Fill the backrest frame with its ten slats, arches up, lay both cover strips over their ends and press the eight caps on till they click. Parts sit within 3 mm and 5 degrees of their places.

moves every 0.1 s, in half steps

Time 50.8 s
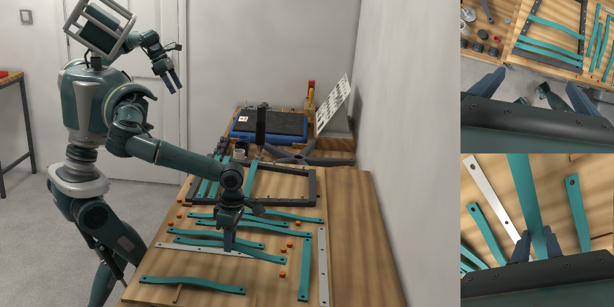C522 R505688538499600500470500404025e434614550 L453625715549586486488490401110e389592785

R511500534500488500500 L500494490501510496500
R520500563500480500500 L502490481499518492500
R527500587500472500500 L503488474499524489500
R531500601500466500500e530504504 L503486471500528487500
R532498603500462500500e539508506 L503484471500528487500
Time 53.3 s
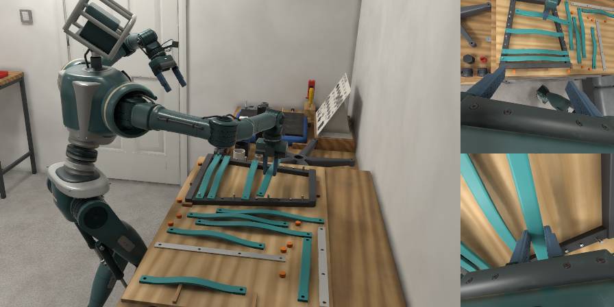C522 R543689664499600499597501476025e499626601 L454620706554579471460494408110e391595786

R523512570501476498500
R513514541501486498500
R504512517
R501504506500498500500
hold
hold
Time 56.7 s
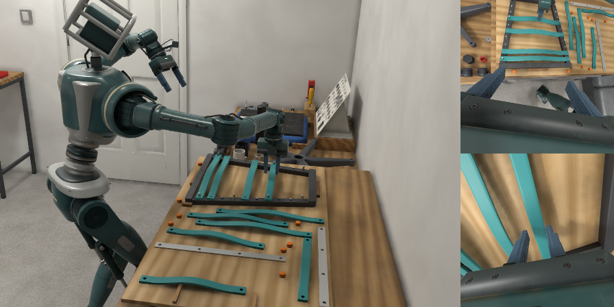C522 R544689667501600499598499480036e501628608 L454620706554579471460494408110e391595786

R478472417498524499500
R473484400496528499500
R468488394496530499500
R468488391498530499500
R468488391498532499500
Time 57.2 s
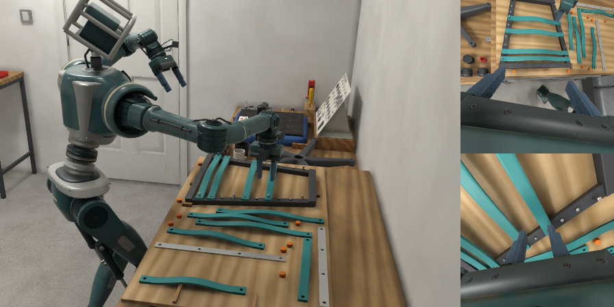C522 R538685644502600496591497458037e491624586 L454620706554579471460494409110e391595786

R469488389496532499500
R468490391496532499500
R468490391498530499500
R468492391498530499500
R469494389496532499500
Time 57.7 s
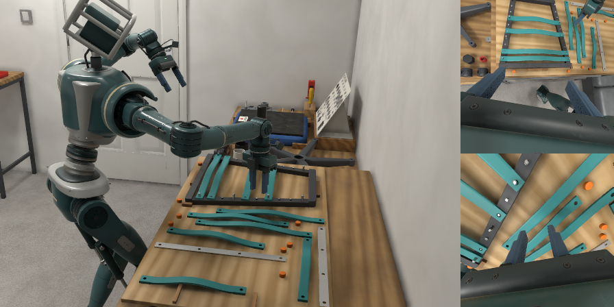C522 R529683615502600494575494434037e474620566 L454620706554579471460494408110e391595786

R469496389496532499500e428490449
R469498389497532497500e426494455
R468500388497530497500e424492461
R468502391496530499500e429490467
R466502390496532499500
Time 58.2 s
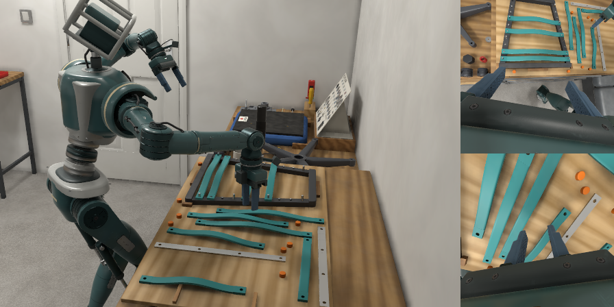C522 R520682583502599490551491415037e454617555 L454620706554579471460494408110e391595786

R469504389497532497500
R468506388497532497500 L500500500
R468506391498530499500e450496488
R468508391496530499500e454498490
R468510391497532497500e459500493
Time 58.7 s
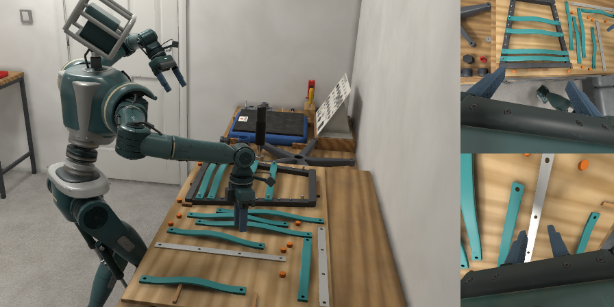C522 R512684554500599487525488404037e439615551 L454620706554579471460494408110e391595786

R468510391497532497500e465498495
R468510391497532497500e474500497
R468512391496530499500e481504498
R468512391496530499500e488506498
R470510395497530497500e496506499
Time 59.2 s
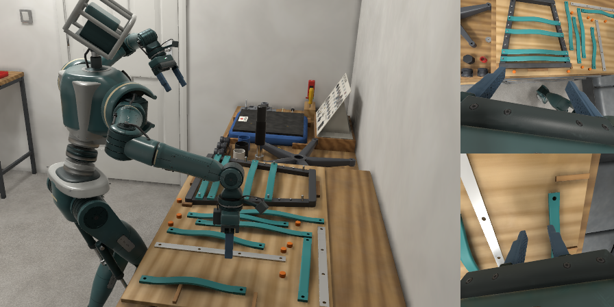C522 R504687525498599485496485401037e433616550 L454620706554579471460494408110e391595786

R474510414497524497500e500506500
R483506442497516497500e500506500
R493502471498508499500
R498500490
hold
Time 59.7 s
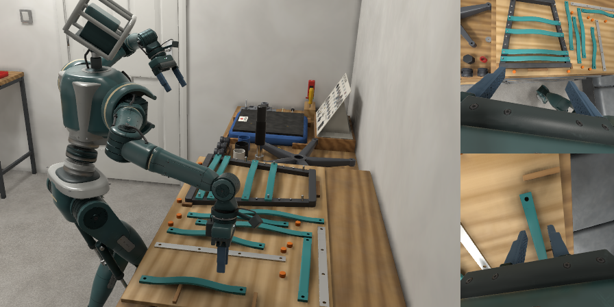C522 R501688515497599485486484402037e433617550 L454620706554579471460494408110e391595786

R500500500
hold
R490502502
R479504506
R454512512
R432520517
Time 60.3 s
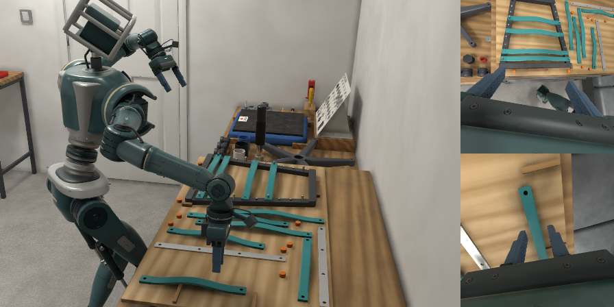C522 R498689516497599484486484402037e428616550 L454620706554579471460494408110e391595786

R424528518e426500502
R432534514
R454540506
R476540501
R491536498
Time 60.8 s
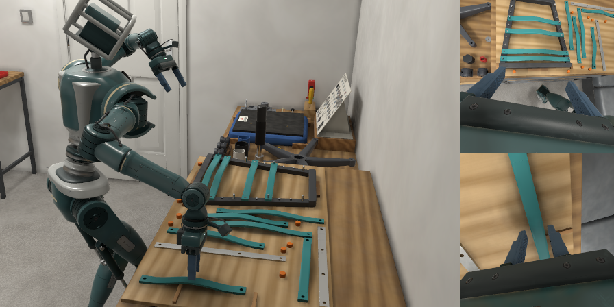C522 R481698519498599484486484402037e416617550 L454620706554579471460494408110e391595786

R497532495
R500520497
hold
R500500500
R500500500500500500463
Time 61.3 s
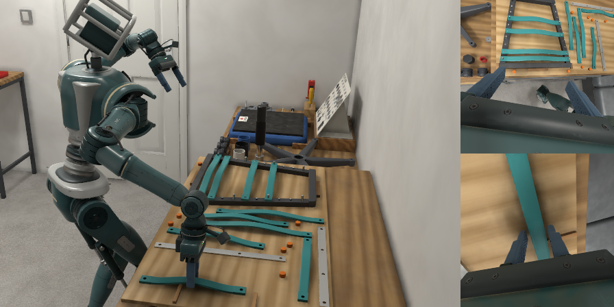C522 R481703518498599484486484402037e417619550 L454620706554579471460494408110e391595786

hold
hold
hold
hold
hold
R500484500
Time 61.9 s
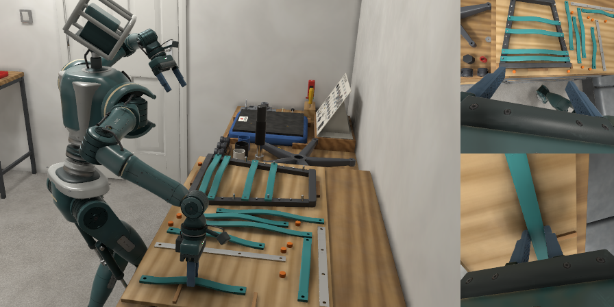C522 R481703518497599484486484402026e417619550 L454620706554579471460494408110e391595786

R500466500e492492501
R502446504e487480503
R508436512500498500500e490476502
R520446532499492502500e499478502
R537466553500484500500
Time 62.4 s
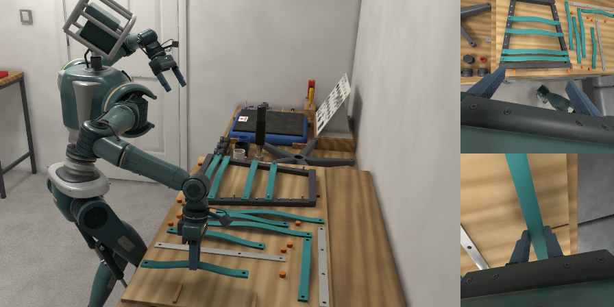C522 R482691520498599484487484402026e415614551 L454620706554579471460494408110e391595786

R550486575500478500500
R558494587500476500500
R560498593500472500500e539502496
R562500595502472501500e547508497
R562500595502472501500e555508499
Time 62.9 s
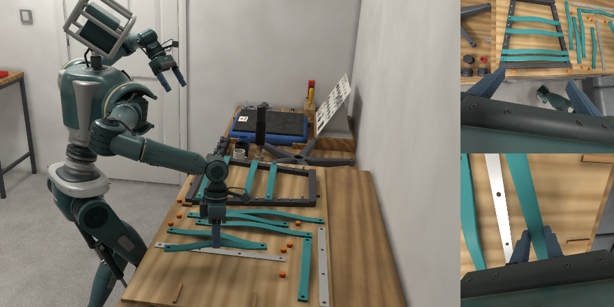C522 R497688543501599484511484402026e424613550 L454620706554579471460494408110e391595786

R562502595500472500500e561506501
R562500595500472500500e564508504
R562500595501470498500e570506509
R562500595501470498500e571510511
R559500595500470500500e577514517
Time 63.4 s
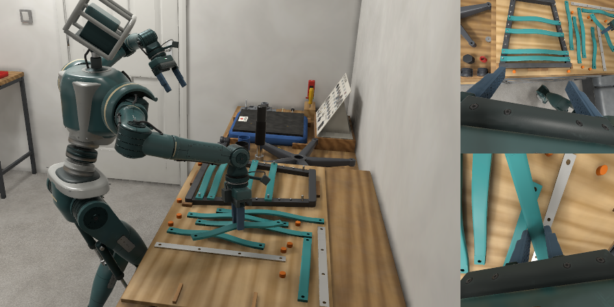C522 R513689568505599485536484408026e441615552 L454620706554579471460494408110e391596786

R562498595500470500500e580512522
R560500593500470500500e579512526
R560500593501470498500e580516532
R562498595501470498500
R560498593500470500500
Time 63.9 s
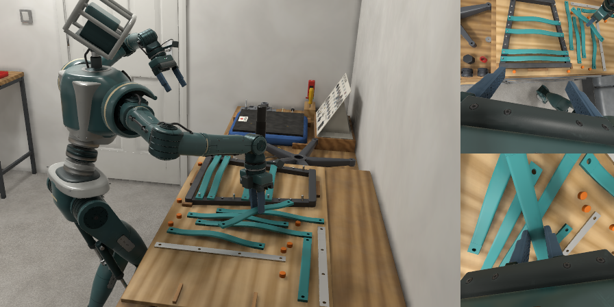C522 R529688593509599487559484421026e462619559 L454620706554579471460494408110e391595786

R559500595500470500500
R561500596501470498500
R561500596501470498500
R562498595500470500500
R560500593498472499500
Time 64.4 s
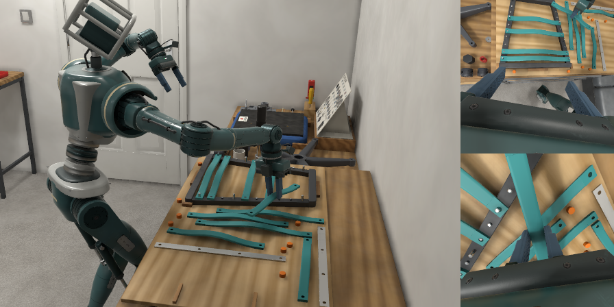C522 R545688618512599490579485440026e482622574 L454620706554579471460494408110e391595786

R559500595500472497500
R559500595501470498500
R560498593500470500500e551502586
R562498595500472500500
R562498595500474497500
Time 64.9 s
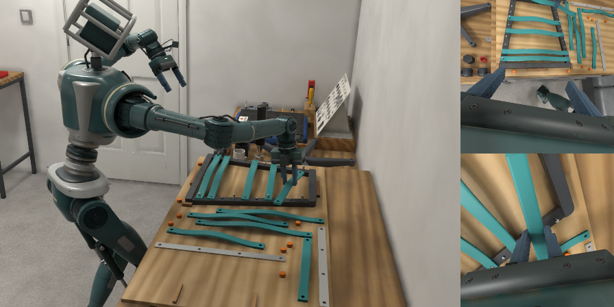C522 R559688640514599493591484460026e497624597 L454620706554579471460494408110e391595786

R559500595501474498500
R559502592501474498500
R554506586501476498500
R539512563500482497500
R524516537498490499500
